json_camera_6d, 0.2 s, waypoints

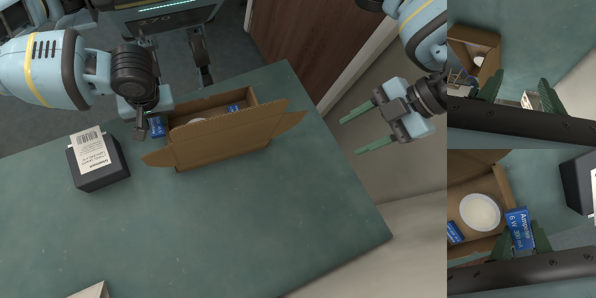R -167 -64 660, -4 33 94, -97 22 -12, 33. L 270 -29 554, -56 42 72, 30 91 -29, 60. Base. Camera 738, 5 -33 -94
{"right": {"position": [-0.167, -0.064, 0.660], "rotation": [0.250, 0.918, -0.308, -0.967, 0.222, -0.123], "gripper": 0.033}, "left": {"position": [0.270, -0.029, 0.554], "rotation": [0.774, -0.056, 0.630, 0.303, 0.907, -0.292], "gripper": 0.060}, "base": [0.000, 0.000, 0.000]}

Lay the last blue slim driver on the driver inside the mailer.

{"right": {"position": [-0.110, -0.084, 0.673], "rotation": [0.267, 0.914, -0.305, -0.963, 0.238, -0.128], "gripper": 0.028}, "left": {"position": [0.270, -0.029, 0.554], "rotation": [0.774, -0.056, 0.631, 0.303, 0.907, -0.292], "gripper": 0.060}, "base": [0.000, 0.000, 0.000]}
